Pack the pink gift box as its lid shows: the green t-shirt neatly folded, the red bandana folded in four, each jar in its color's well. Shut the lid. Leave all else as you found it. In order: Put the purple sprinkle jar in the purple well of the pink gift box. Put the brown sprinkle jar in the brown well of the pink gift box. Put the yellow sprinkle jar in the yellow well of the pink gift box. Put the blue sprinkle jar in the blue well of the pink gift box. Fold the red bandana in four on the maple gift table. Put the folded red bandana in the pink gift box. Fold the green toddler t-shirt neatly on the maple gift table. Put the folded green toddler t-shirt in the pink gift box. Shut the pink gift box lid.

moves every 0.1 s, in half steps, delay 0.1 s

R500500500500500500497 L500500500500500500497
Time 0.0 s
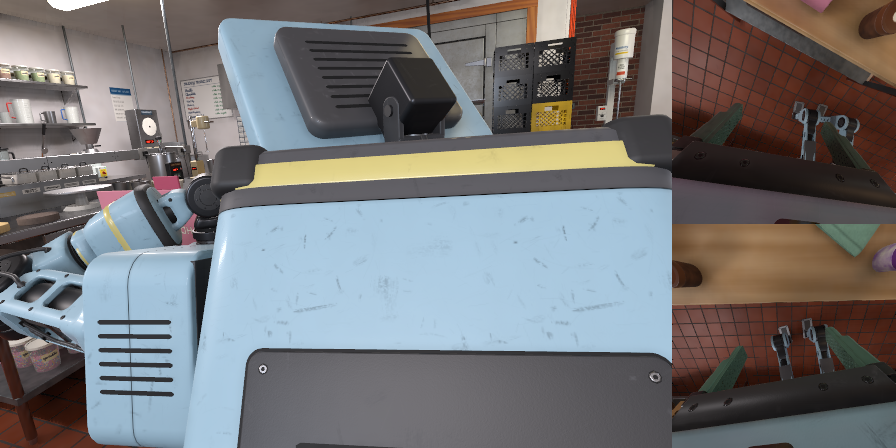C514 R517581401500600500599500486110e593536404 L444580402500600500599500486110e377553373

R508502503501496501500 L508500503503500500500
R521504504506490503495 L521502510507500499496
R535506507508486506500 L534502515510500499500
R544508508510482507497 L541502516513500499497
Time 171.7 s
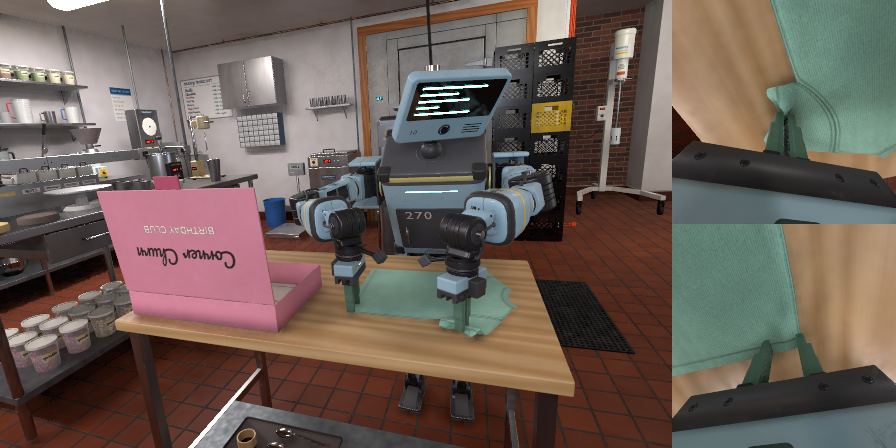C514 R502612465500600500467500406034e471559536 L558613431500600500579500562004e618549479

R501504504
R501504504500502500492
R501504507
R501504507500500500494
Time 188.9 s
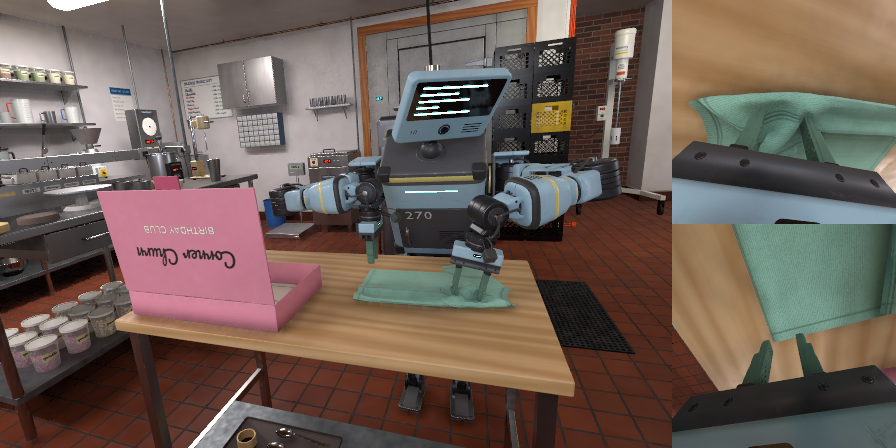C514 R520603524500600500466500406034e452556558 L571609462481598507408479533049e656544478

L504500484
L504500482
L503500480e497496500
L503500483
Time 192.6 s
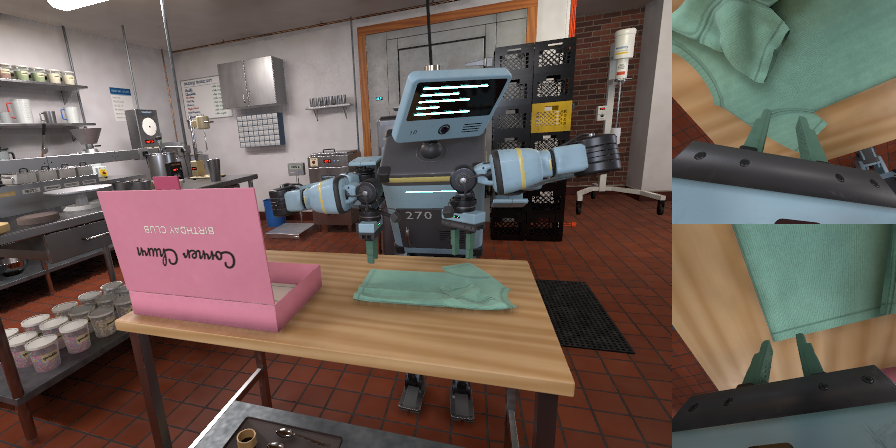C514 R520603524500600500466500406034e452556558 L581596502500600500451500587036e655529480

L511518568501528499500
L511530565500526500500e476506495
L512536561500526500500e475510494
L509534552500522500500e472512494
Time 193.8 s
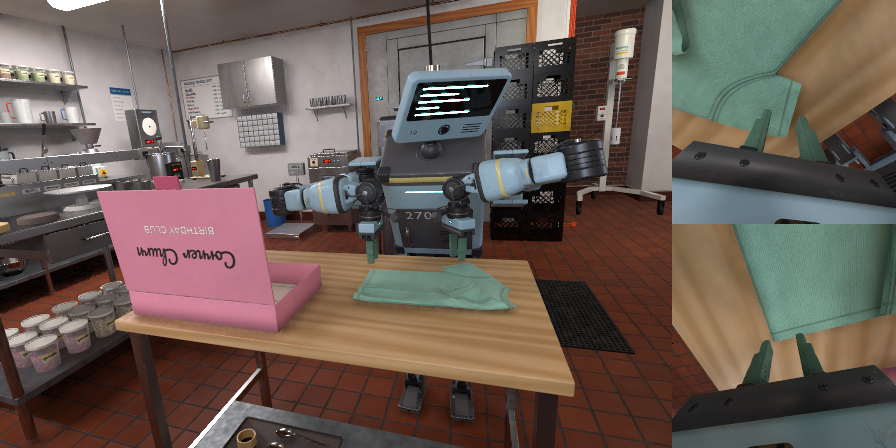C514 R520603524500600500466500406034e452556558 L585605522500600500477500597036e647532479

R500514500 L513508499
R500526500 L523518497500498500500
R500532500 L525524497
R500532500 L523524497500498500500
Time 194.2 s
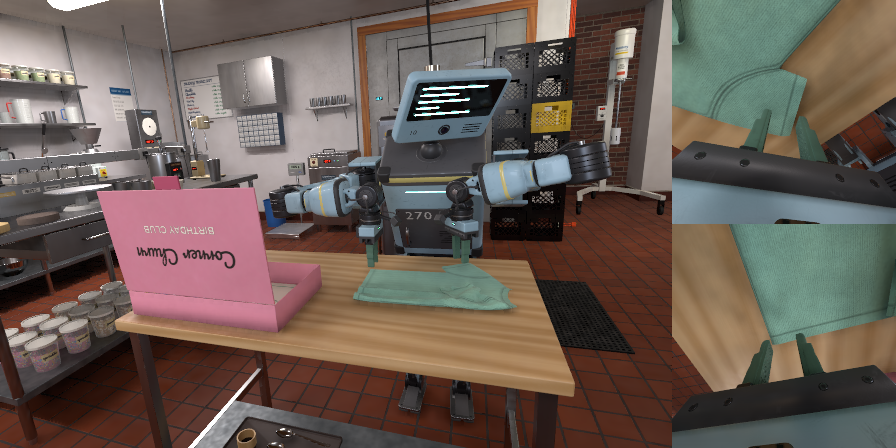C514 R520607524500600500466500406034e451558558 L589608521500600500476500597036e651534478

R499528501 L513522499
R497522500 L506520500
R499514499 L500514500
R501510499 L500510500
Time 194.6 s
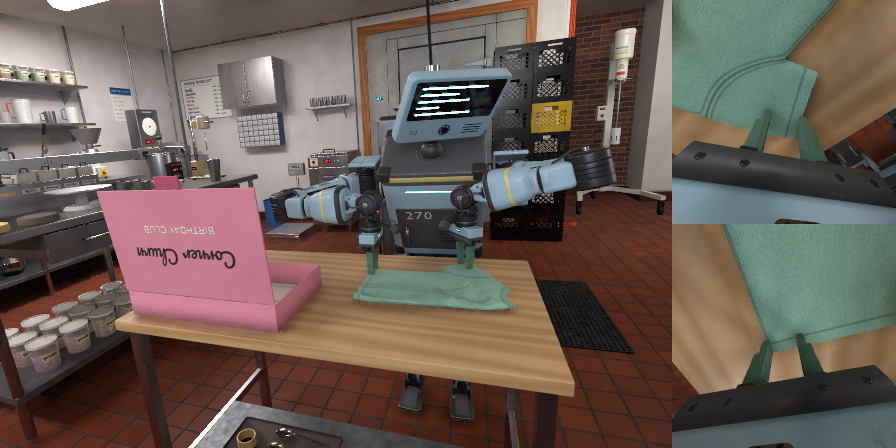C514 R520612524500600500466500406034e451561559 L591612521500600500475500597036e652537478

L500506500500500500497
L500506500500500500496
L500506500500500500510
L501506499500500500503
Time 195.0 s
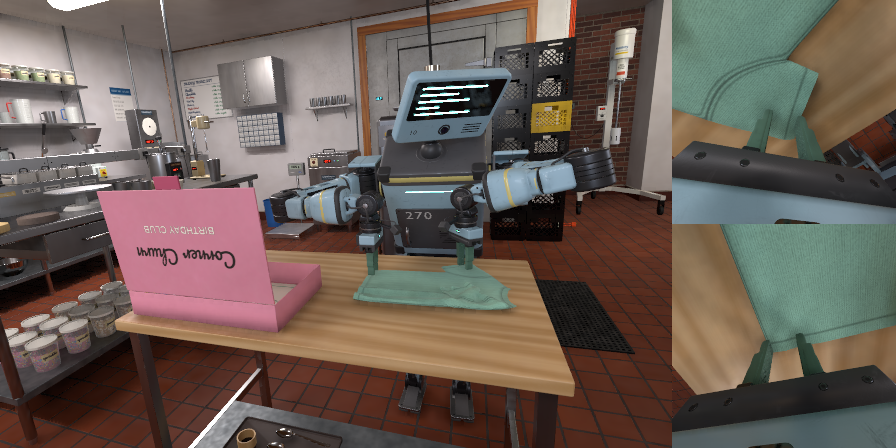C514 R520612524499600499466499406034e451561559 L591612521500600500476500597040e652537478

hold
hold
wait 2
R499506499501500499494 L500506497500500497491
R499506496501500499490 L501506493500500497490
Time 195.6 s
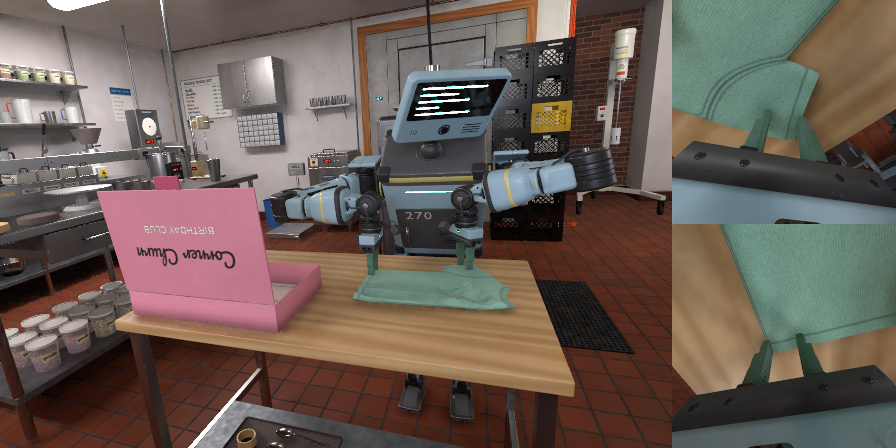C514 R520612524499600499466499406034e451561559 L591612521500600500476500597029e652538478

R499506496 L501506493500500500495
R499506496501500499492 L503506492500500500490
R499506493 L503506492
R497506494501500499494 L501506493499498499494
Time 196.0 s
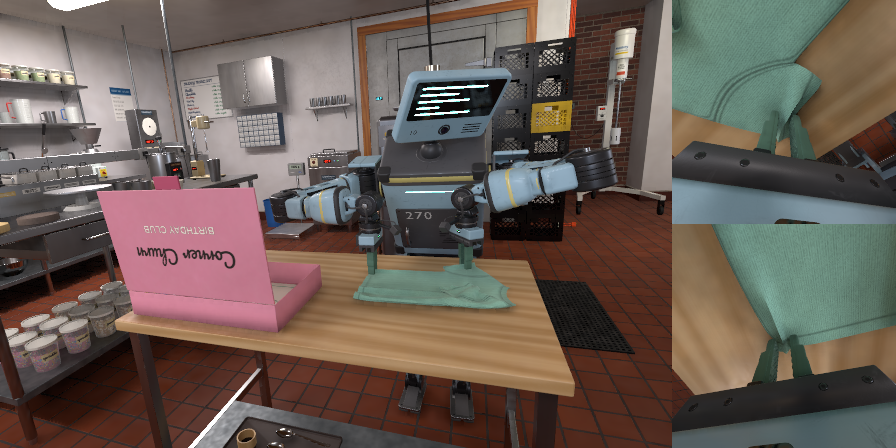C514 R520612522500600499466499406016e451561559 L591612520500600501476499597016e653538478

R499506493 L501506493
R499506496500500500497 L503506492500500500496
R497506494 L503506492
R497506494 L503506492
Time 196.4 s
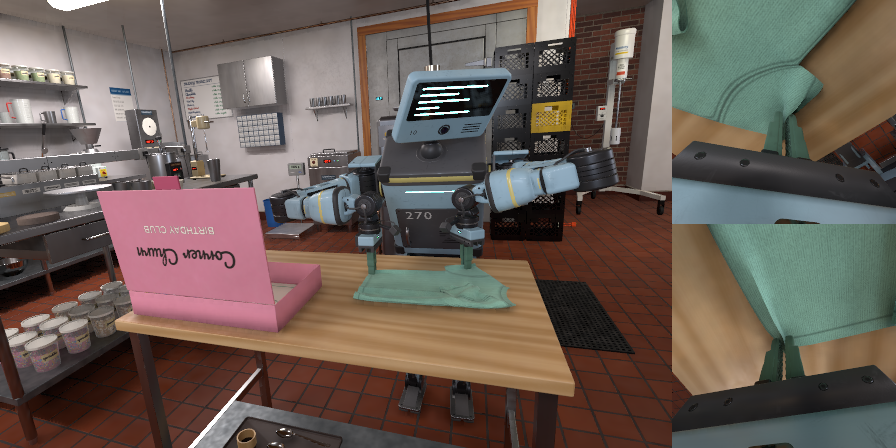C514 R519612521500600499466499406006e451561559 L591612519500600500475500597006e655538478

R497506491 L503506492
hold
R499506496 L503506494
L501506496
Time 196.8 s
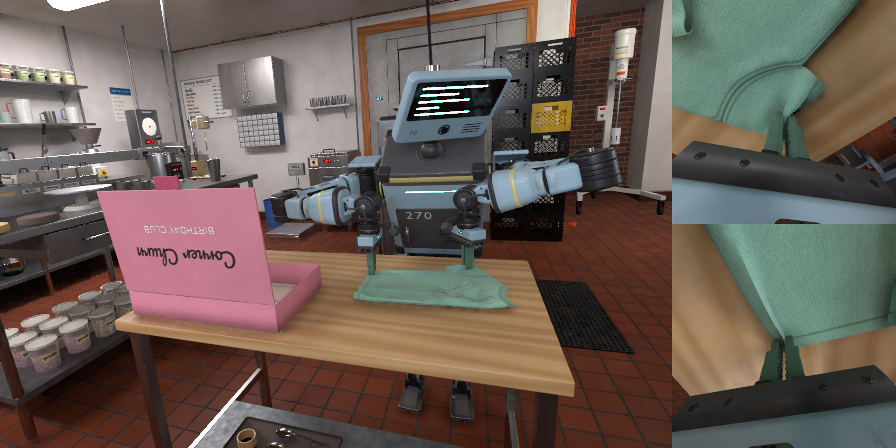C514 R519612520500600499466499406006e452561559 L591612518500600500475499597006e656538478

hold
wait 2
R499506499501500499500 L500504497
R499500496504500499500 L499492493501502499500
R499492496507500499500 L497480489504504499500
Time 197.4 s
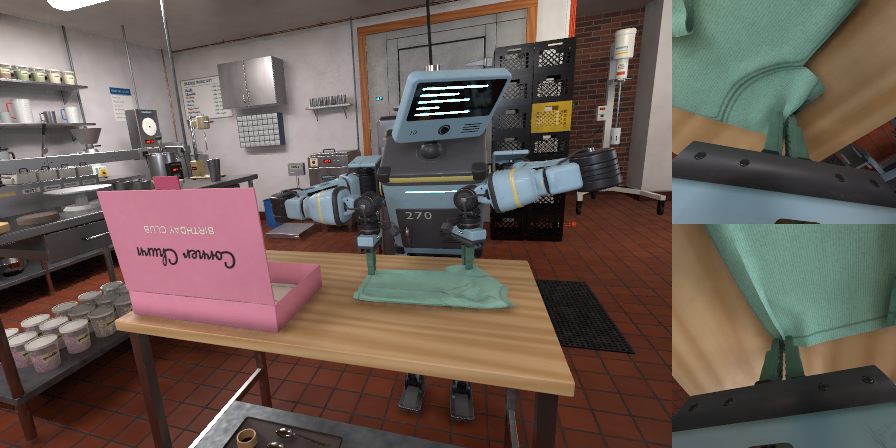C514 R519612520501600500466500406006e452561559 L591612518500600501475499597005e656538478

R497484494509500497500 L496466487506506497500
R497478494509500497500 L496458487507508496500
R497478494509500497500 L496458484507508496500
R499480493510500496500 L496462482509510497500e510480507
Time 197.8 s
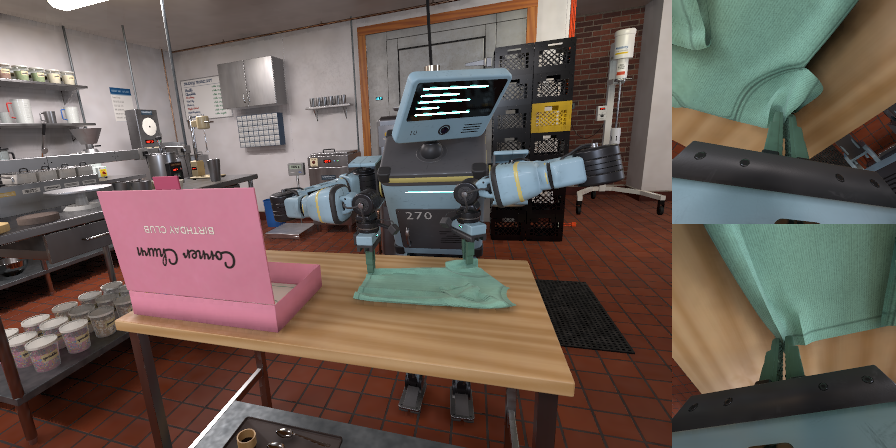C514 R518609519502600506466506406006e452559557 L590605515502600505480495598005e658534480

R500482492510500496500 L493464479509512497500
R499482493509500497500 L492466477507514499500
R497484491509500497495e507486490 L493470476506518497500
R497486489509500497500 L493472473507520496500
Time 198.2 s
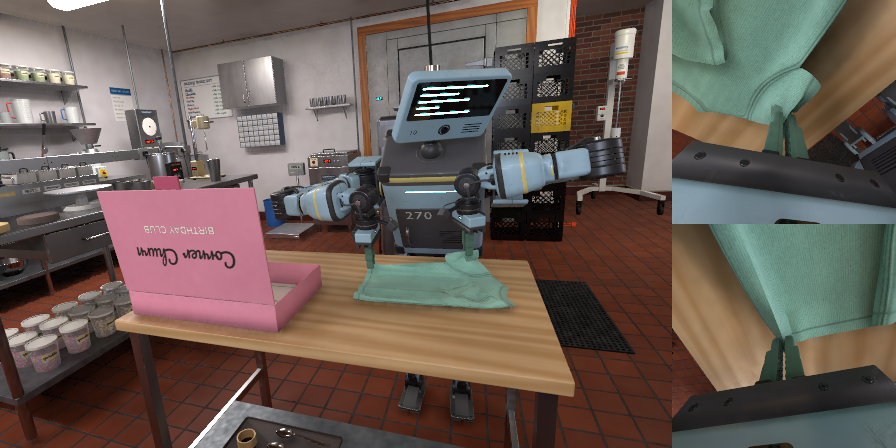C514 R518605517505599513467514407006e453557555 L589597510505599510490490599005e659531480

R496488487509500497500 L492476472509522497500
R494490489509500497500 L490480470507522499500
R496490490509500497500 L489482469507522499500
R497492489509500497500 L490484470507524499500
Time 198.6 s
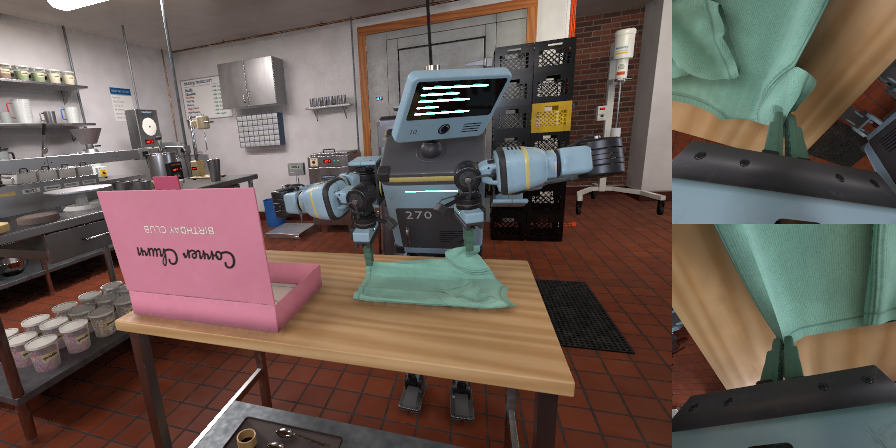C514 R517602515507598519467521408004e455556553 L587592504509599515506485599005e658531480

R497492489509500497500 L492486469507524499500
R496492487509500497500 L490488467508524500500
R496494487509500497500 L490492467508526500500
R496498487509498497500 L490496467507526499500
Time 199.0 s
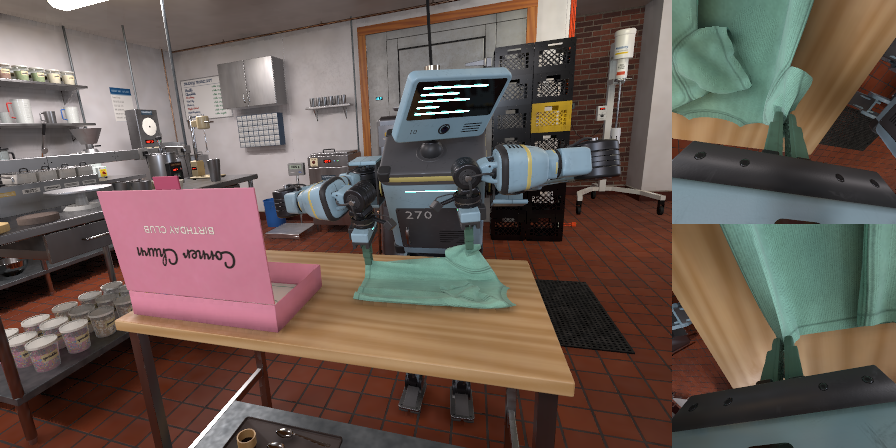C514 R516600512509596526467527409004e456556551 L585589497512597519523478595005e655533479

R496500487509500497500e509494489 L489500466509526497500e477504500
R496502487509500497500e507488490 L489502466510526499500
R496502487509500497500e507486490 L489504466510526499500
R496502487509500497500e509490489 L489506466508526500500
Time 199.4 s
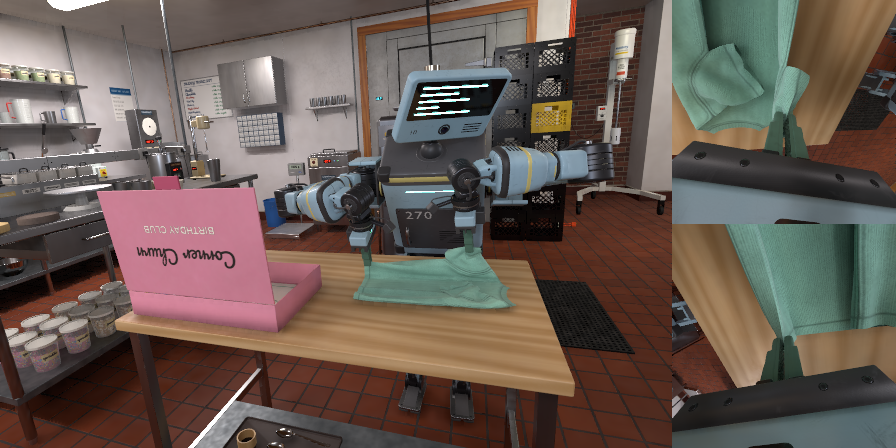C514 R515600509511594532468534411004e458554549 L583589489517596523541472587005e650535478

R496502487509500497500e510496487 L489510466508526500500
R496502487509500497500 L490510467510524499500
R497506489509500497500 L492512469510522499495
R497508489509500497500e510496487 L490516470510522499500
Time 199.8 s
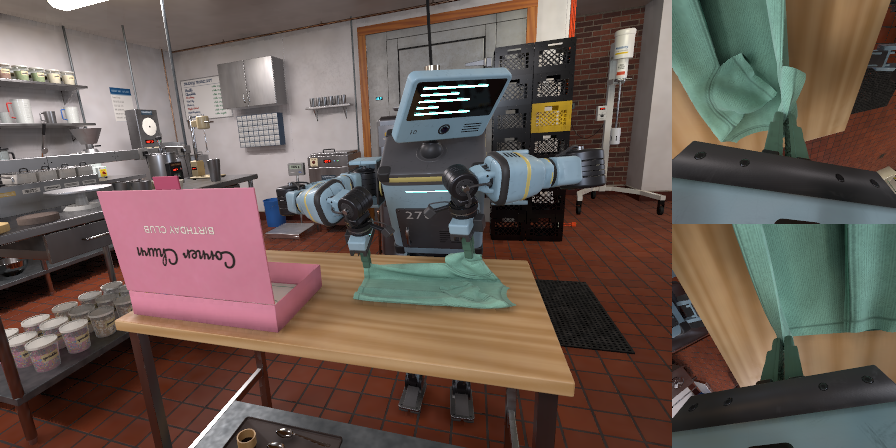C514 R515601507512592538469540414004e460554546 L580591482523594527556465575005e644538477

R497510489509500497500e510490487 L490520470510522499500e469506500
R497510489509500497500e511492489 L492522472510520499500e467496498
R496510490509500497500 L492522474509516497500e467500501
R497512491509500497500 L493528479509514494500e463512500
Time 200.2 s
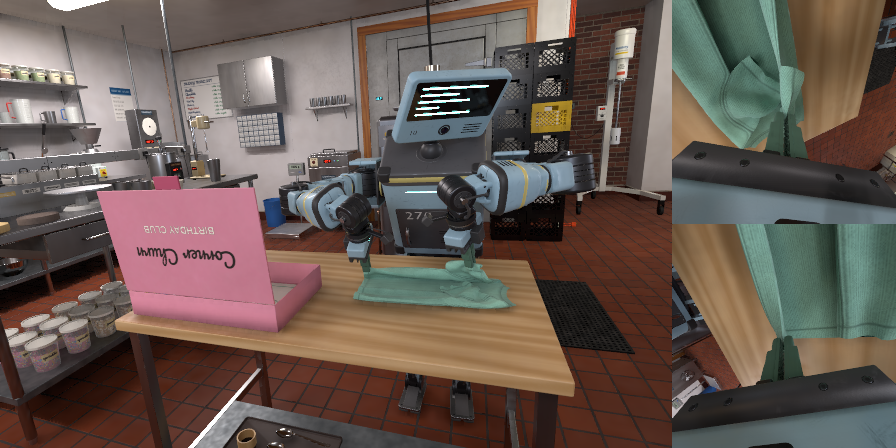C514 R514603504514589544470546417004e463553544 L578595476528591530566459562004e637539477

R497514491509500497500 L492530480509512494500e465512501
R496514493509500497500 L493532482507510493500e465504504
R497516494510500499500e513504487 L496532484507508493500e465508504
R499518496511500497500e514500486 L496534484507508493500
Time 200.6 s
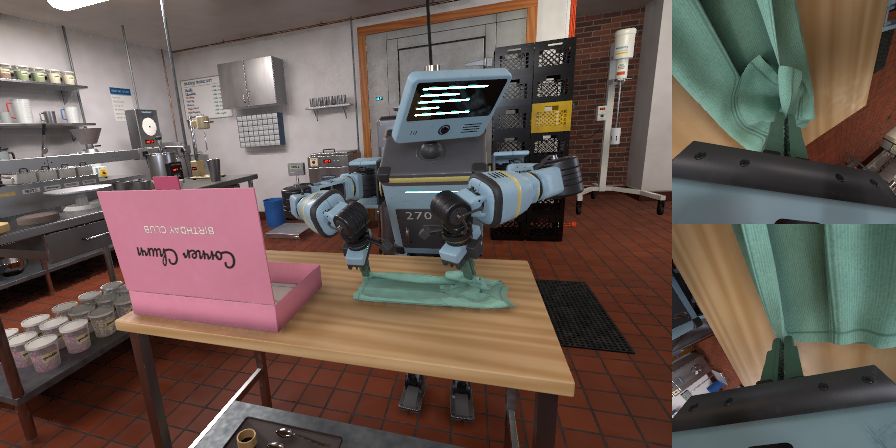C514 R513607502516585551471553420004e465555541 L577603471536587533569451553004e630541478

R500512494509500497500e513496487 L496530487506506494500
R499510496506500497500e509496492 L497522491503504494500
L499512496
R500502500
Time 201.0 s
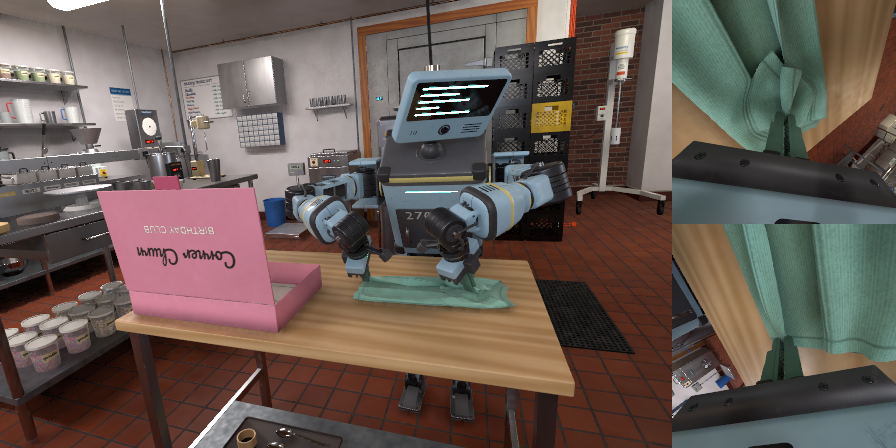C514 R513609502518582555472557423004e467554539 L576607469540585535569447550004e625545478

hold
hold
R501498504500500500510 L503496503500500500510
R501494507500500500515 L506494506500500500516e506486500
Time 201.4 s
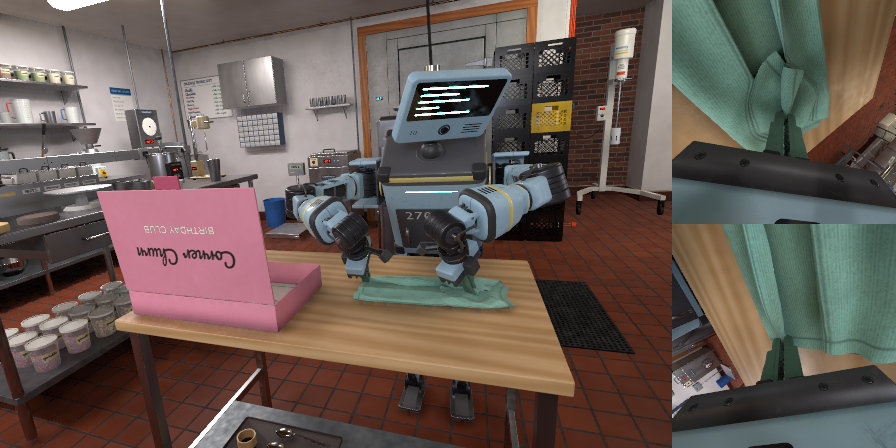C514 R513609502518582555472557423006e467554540 L577607469540585535569447550012e625545478

R503492509 L508494506e508484500
R504492510500500500509 L508494506500500500510
R503494509 L508494506
R503496506 L507494504
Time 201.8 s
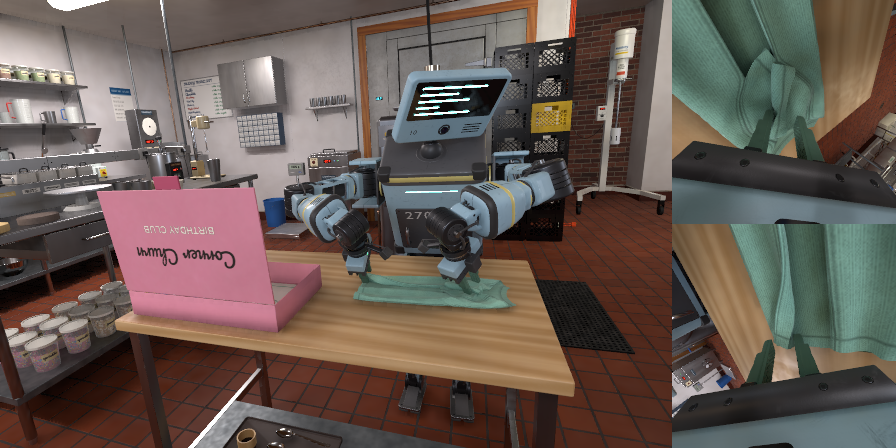C514 R514607504517582554472557423028e466554541 L578606471540585534569447550030e627542478

R503498503
R501498501 L501498501
hold
hold
R499502499496500501500 L497500503494500508506
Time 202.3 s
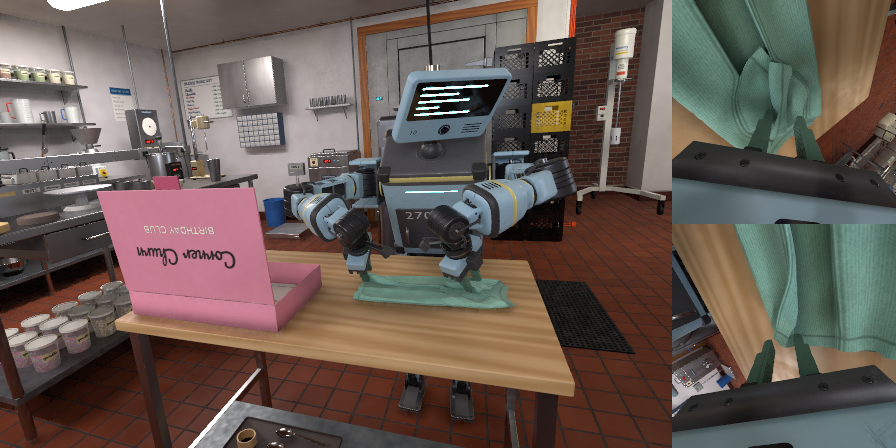C514 R514607504518582554472557423028e465553541 L579605471540585535569447550030e628542478

R497502494491500503500 L496500504486500517511
R497502491487500501500 L494500506479500524500
R496502490487500501500 L494502506476500527505
R494504491487500501500 L493502504476500529500
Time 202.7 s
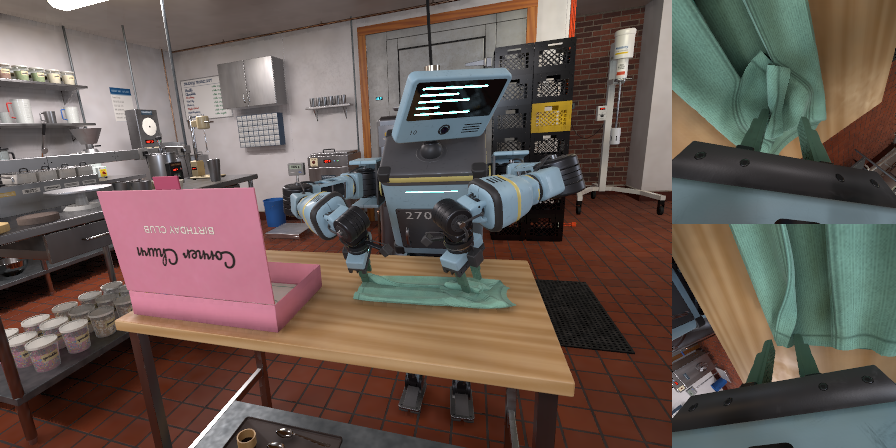C514 R514607503517586549471551419028e464553542 L578606472529593524575463555046e638539477

R496504490487500504500 L493502504476500529500e555482502
R496504490489502503497 L496502504476500529500
R497502491490500504500 L497502503477500528503
R497502491491500503500 L497506503477500528500
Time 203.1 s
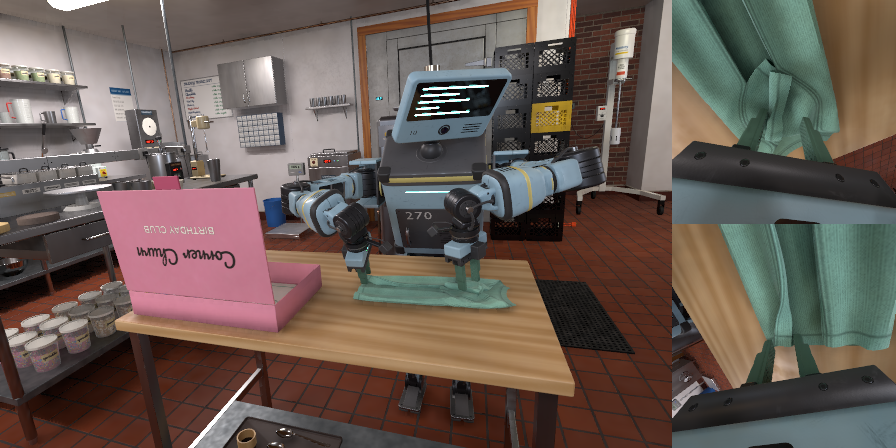C514 R513608501515590540470543415025e463552544 L577606473505600504580494559049e650536478

R496504490491500503500 L497508500476500527500
R496504490491500503500 L497506500481500521500
R497502491491500503500 L496504501487500515500
R497500491491500503500 L493502499
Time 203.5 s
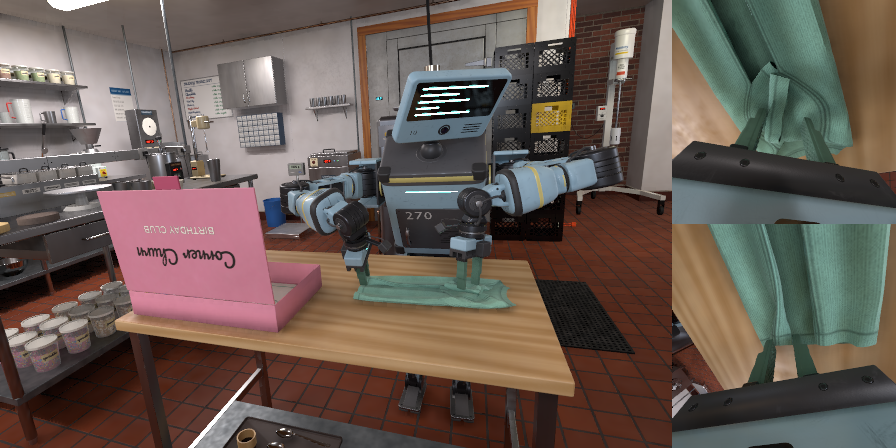C514 R512609499513593535469537412025e462552544 L576607473490599491580514558049e658537479

R497500491493500504500 L490500496
R497500491493500504500 L487500490
R496500493493500501500 L486500486e484496498
R496500493493500501500 L482500481e483496497
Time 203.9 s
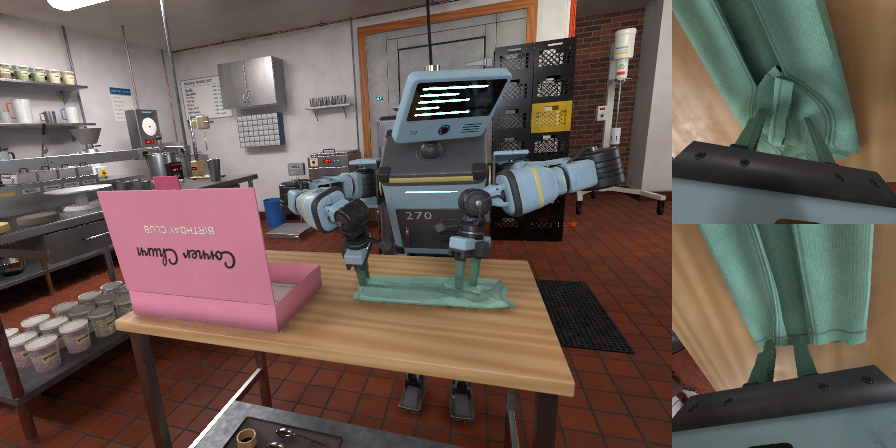C514 R511609497511595530468532411025e462551545 L574607472488599490580516558049e656537479

R497500491491500503500 L480500480e480502497
R497500491491500503500 L482500479e483502497
R496498490491500503500 L482498481e484498498
R494498489490500504500 L482498481
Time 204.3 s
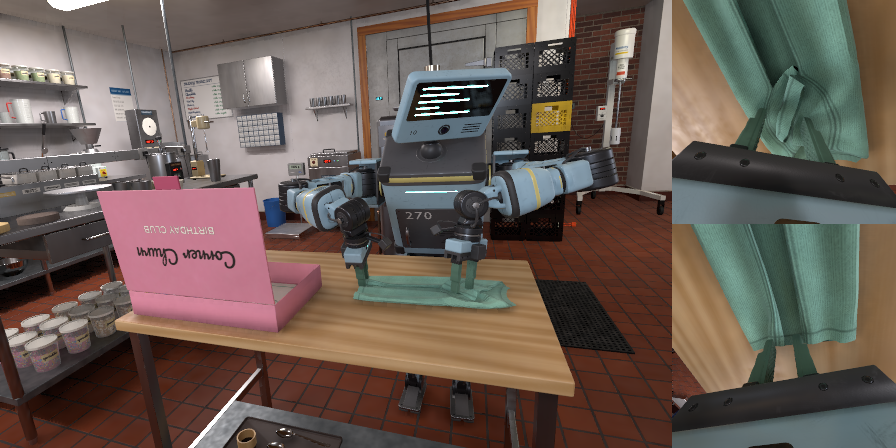C514 R510608495509597523468525409025e461550545 L569607467488599490580516558049e652537478

R494496486489500506500 L480498483
R494492486487500504500 L482496484
R494486486487500504500 L486492486
R492478491486500506500 L490484487503500503500
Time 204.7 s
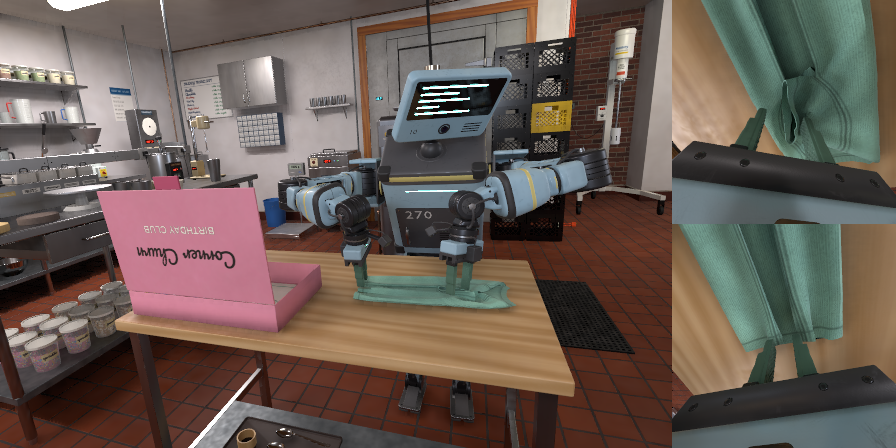C514 R509607492506599515467516407025e460548546 L566607464488599490580516558049e648537477

R489472494486500506503 L494474486506500503500
R487464496486500506500e487472518 L496466487506500503500
R487462498487500504504 L494460489508500503500
R489464500490500504500 L497462491508500503500
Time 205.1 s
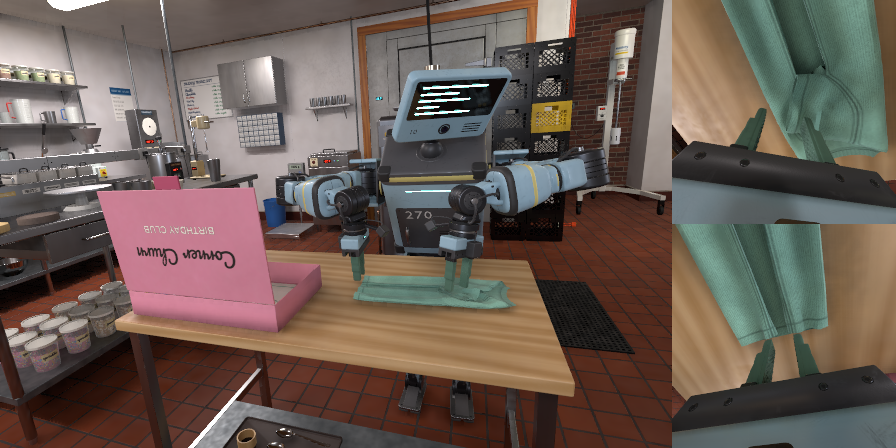C514 R507600491502600505467505406031e458543550 L564601461486599494579515559049e648536478

R490472498491500503500 L499470493507502501500
R494484500 L499484496504502501500
hold
hold
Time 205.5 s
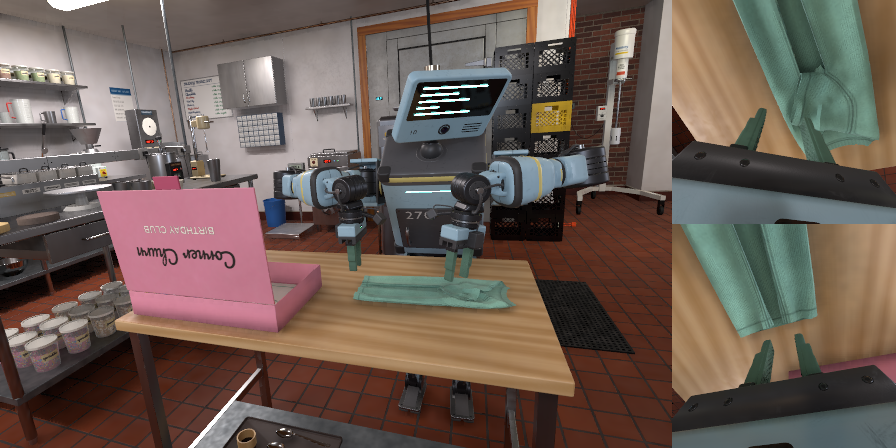C514 R505595491500600500467500406030e457542552 L564595460485599498580513559049e648536478

hold
L511504514497488497500e510486504
L524508530496478496497e520480506
L534508540493472496500
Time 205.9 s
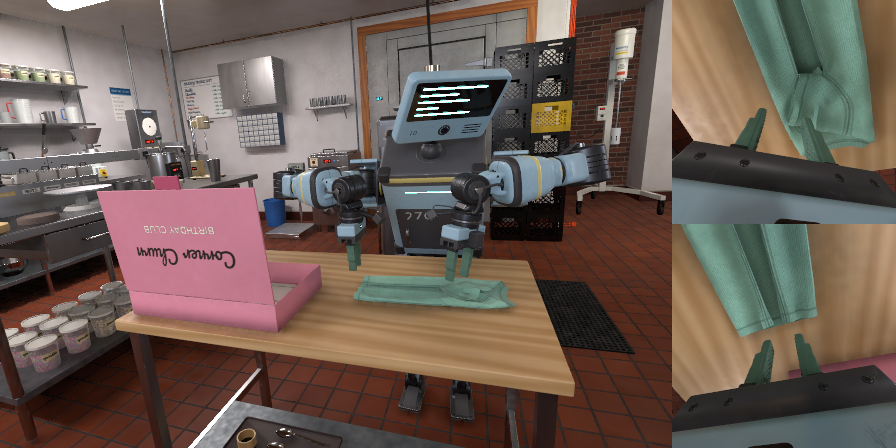C514 R505595491501600500467500406030e457542552 L567596464487599494573514567046e650534478

L538508544492466494500
L539514549492464494500
L538512547493464496496
L532514539493468499500
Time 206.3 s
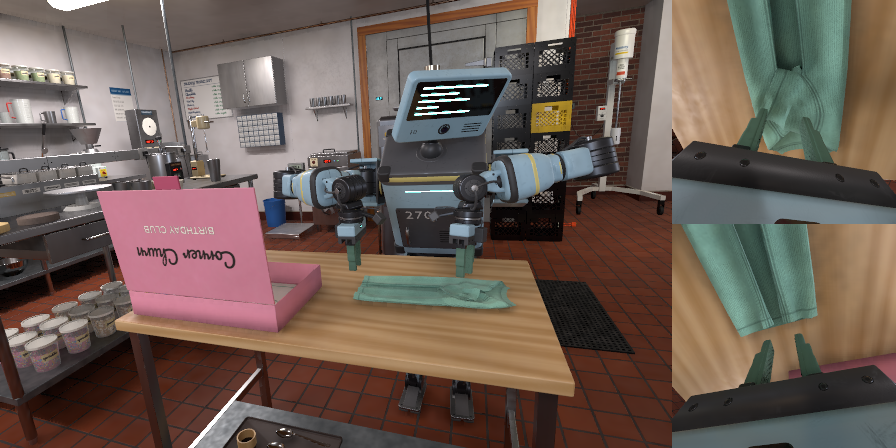C514 R505596491501600500467500406030e457542552 L575599473492599486556516581042e656531480

L527516530493472501500e511488506
L518520521494478503500e508496503
L513520513496482504500e508506500
L510524510496484504500e504508499
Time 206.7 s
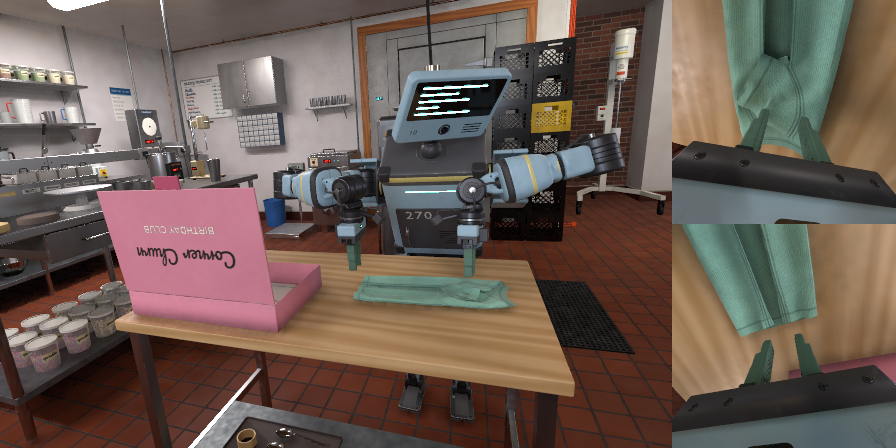C514 R505596491501600500467500406030e457542552 L579603478493598480541521589042e658530480

L507526507496486504500
L506524506497490503500
L504520504499494501500
L503516503
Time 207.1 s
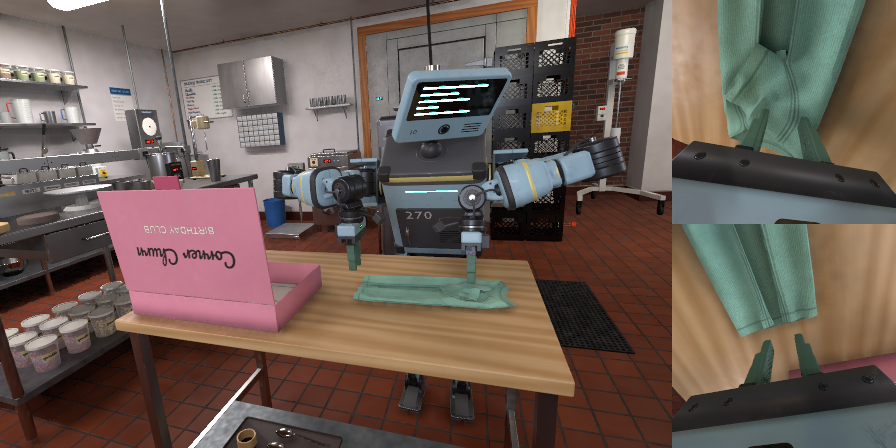C514 R505596491500600500467500406030e457542552 L580607479492597477533524591042e658532480

L500510500
L501504501
L503502506500500500497
L504500510
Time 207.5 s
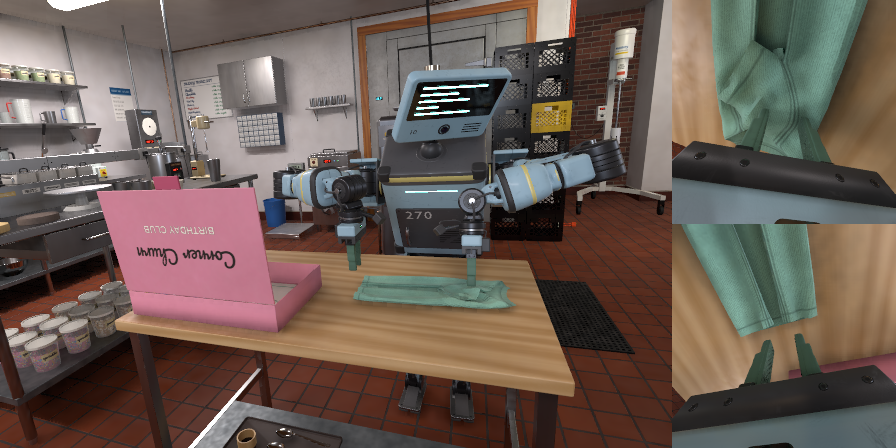C514 R505596491500600500467500406030e457542552 L581609480492597477533524591039e658533480

L506500514
L504500513
L504500510
hold
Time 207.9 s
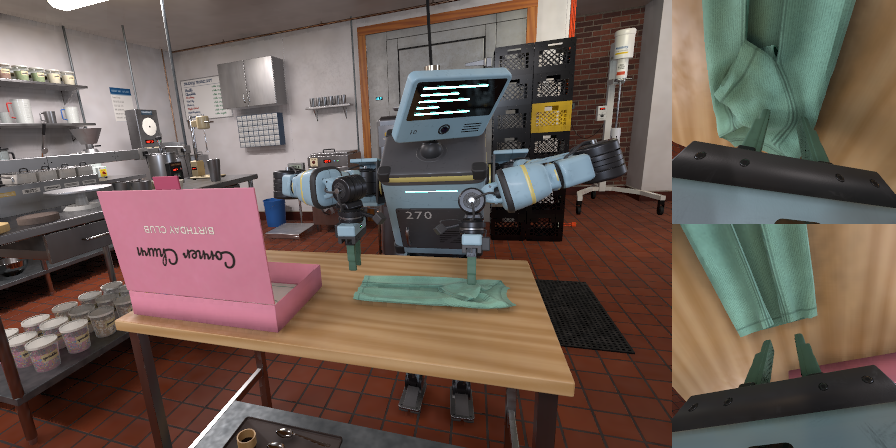C514 R505596491500600500467500406030e457542552 L582609483492597477533524591039e659533480

L500500503
hold
hold
R507492496499500499503 L500488500501500501503
R516486490499500499505 L500474500503500500500
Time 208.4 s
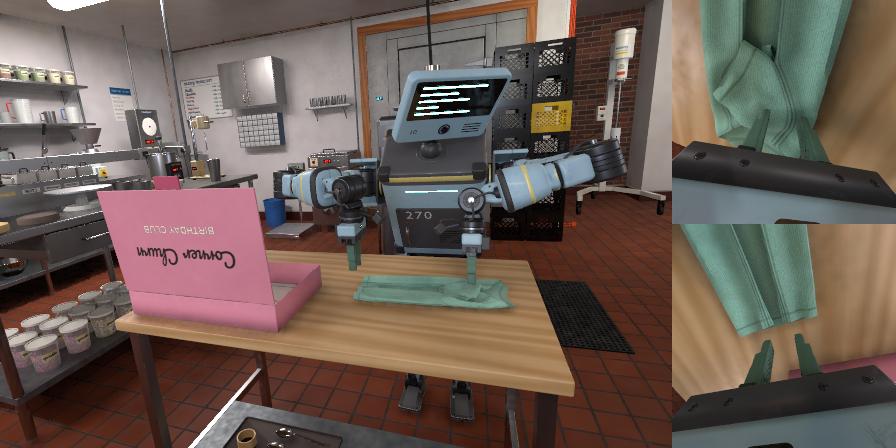C514 R506595491501600500467500406034e457542551 L582608483492597478533524591042e659533480

R520482486499500496500 L500466500504500499500
R521484485499500496503 L499466499506500497500
R524486482497500494500 L492466494507500499500
R530488479497500494503 L483468486510500502503e490484504
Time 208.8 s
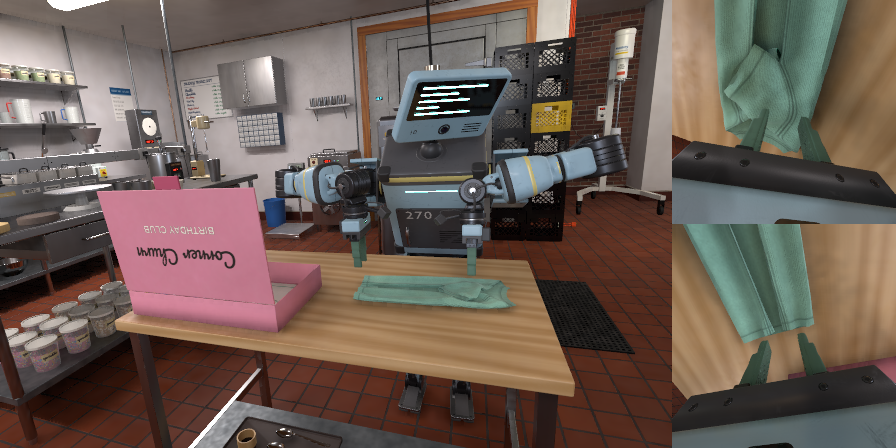C514 R510591487504600498467500406038e459541548 L581601482493598481533520592042e660530481

R536490476499500493500 L469468474513500502500
R536492474499500493503 L458468463514502503500
R537494472497500494500e524492476 L448470456516502504500
R539492471497500494503 L445472453517500506504
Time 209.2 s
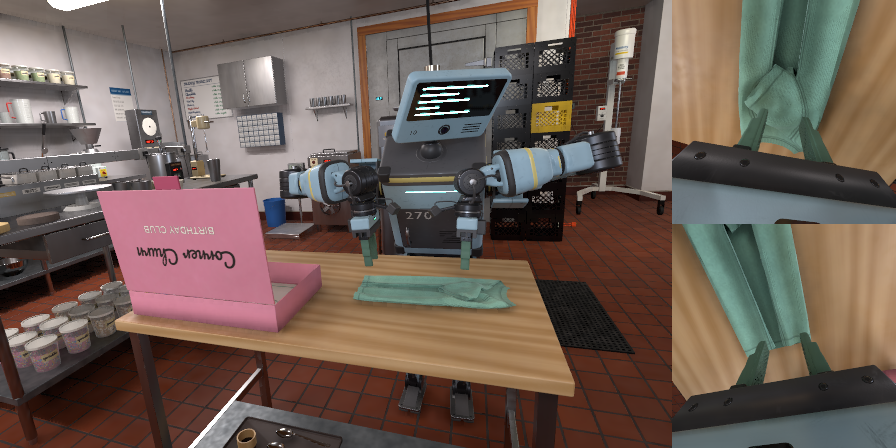C514 R518590482509600497467500406044e464540543 L572594475491599492533511594045e654528480

R537492472497500494500 L445474453517500506500
R531496475497500494500 L451478456514502506500
R526496480499500496500 L458482463510502504500
R520496486499500496500 L469486474508500503500
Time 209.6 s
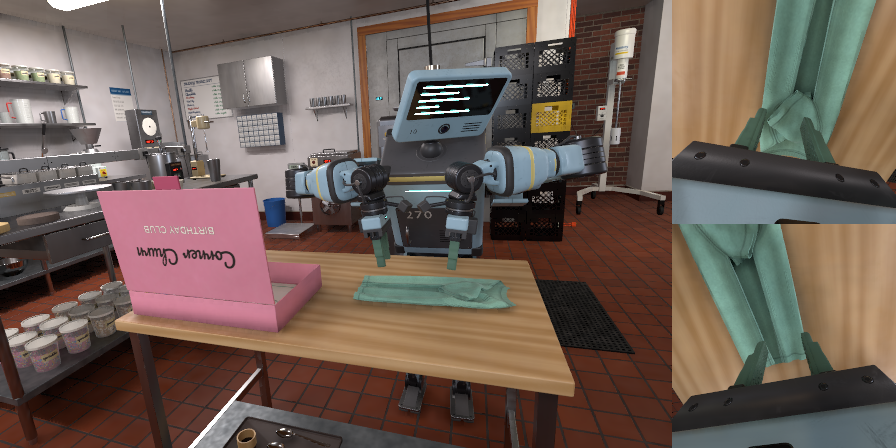C514 R525588476512599496467500406047e469540538 L562589465488599503534502594049e645531479

R510498493 L483492486
R503498497500500500503
L500500500
hold
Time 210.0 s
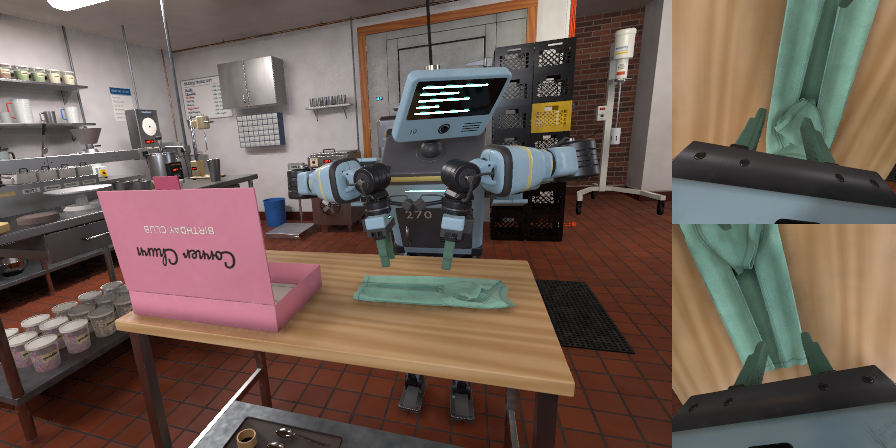C514 R527588475513599495467500406047e470540538 L559588464487599505534500594049e642531478

hold
hold
hold
hold
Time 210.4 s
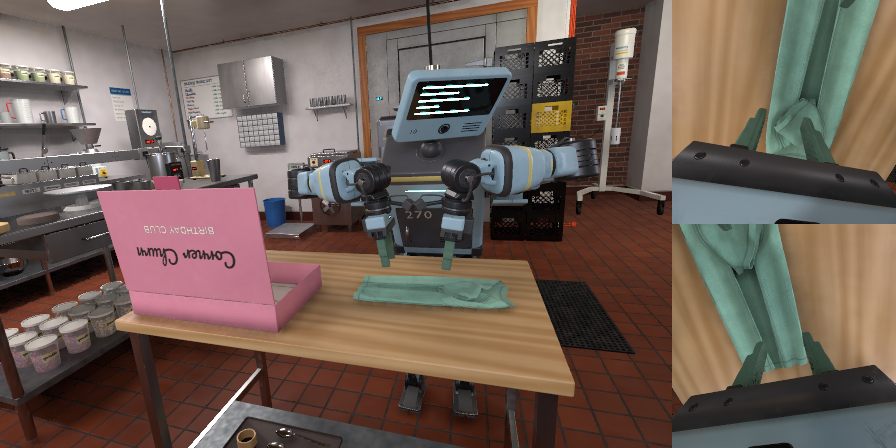C514 R527588475513599495467500406050e470540538 L560588464487599505534500594049e642531478

hold
B500501500
B499504500
B498508500
B496513500
B495517500
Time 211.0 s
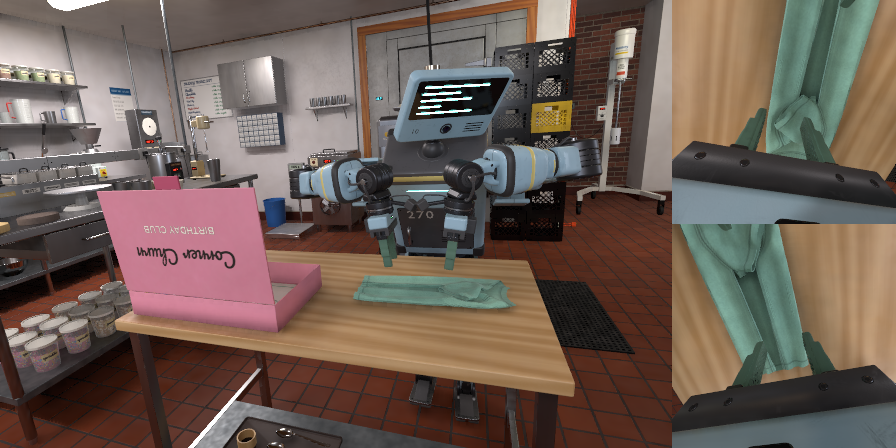C514 R530588475513599495467500406050e474540537 L563588463487599505534500594049e646531478

B494521500
B493524499
B492527499
B492530500
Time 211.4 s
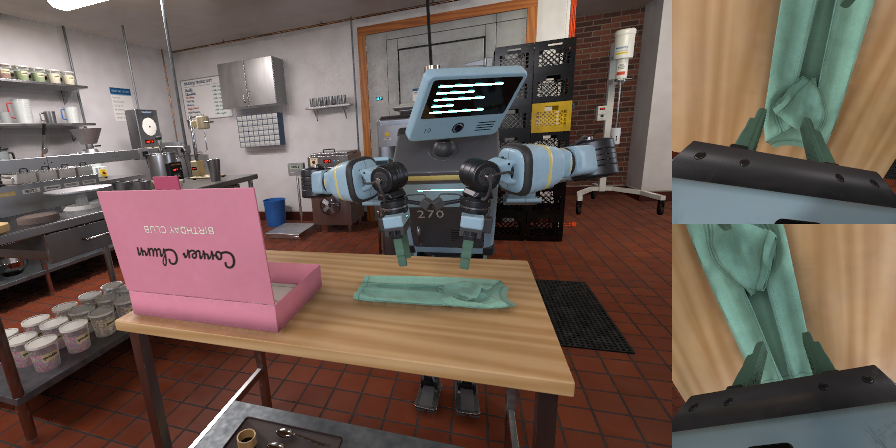C514 R540588475513599495467500406050e484540537 L573588463487599505534500594049e656531478

B491533500
B490535500
B490536499
B490537499
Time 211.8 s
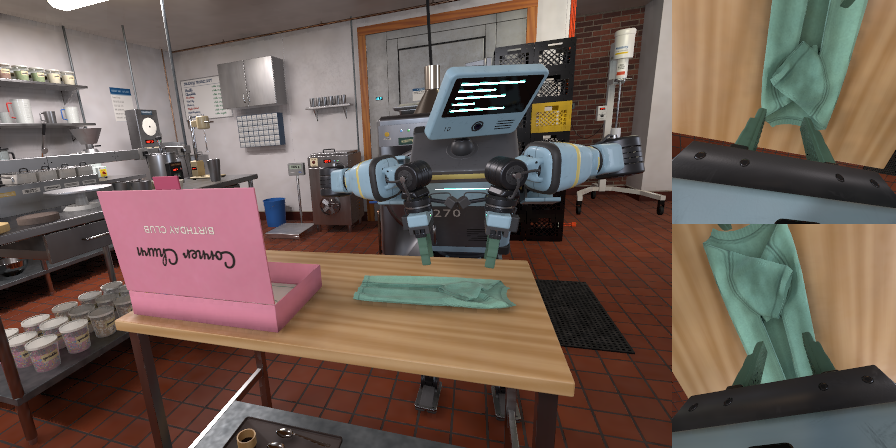C514 R558588474513599495467500406050e499540536 L591588462487599505534500594049e671531476

B489538499
B489538500
B489538500
B489537500
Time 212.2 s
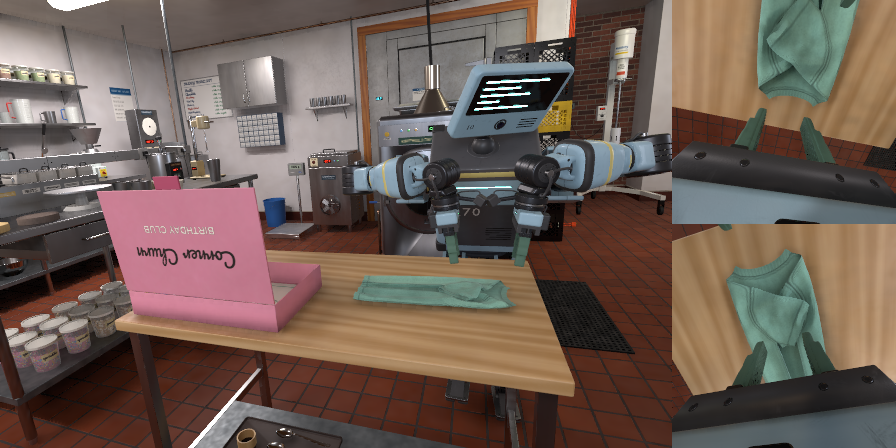C514 R573588473513599495467500406050e517540535 L606588461487599505534500594049e688531475

B490536499
B491534499
B491531499
B492529500
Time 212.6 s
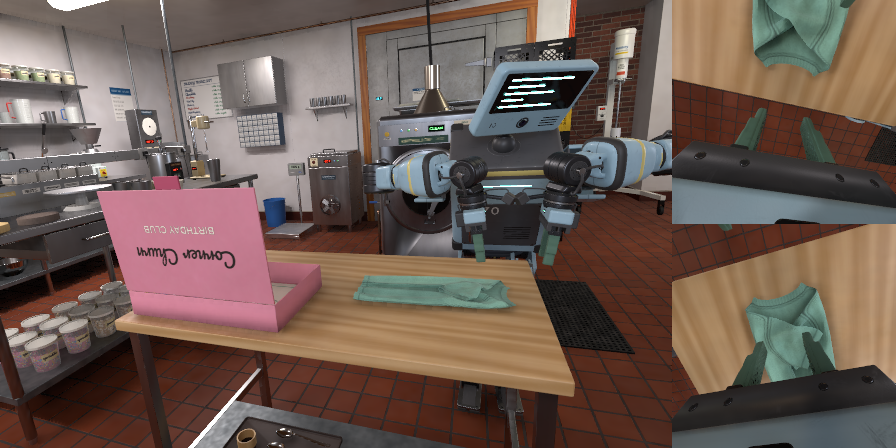C514 R588588472513599495466500406050e532540534 L621588460487599505534500594049e703531474

B493526500
B494523500
B494519500
B495515500
